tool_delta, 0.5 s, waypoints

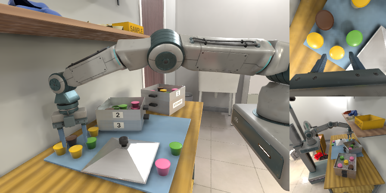R -275 309 532, 1 100 0, 94 -1 33, 63. Camera 382, -1 27 96, 100 4 0

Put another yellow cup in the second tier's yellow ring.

R500497534501500500500
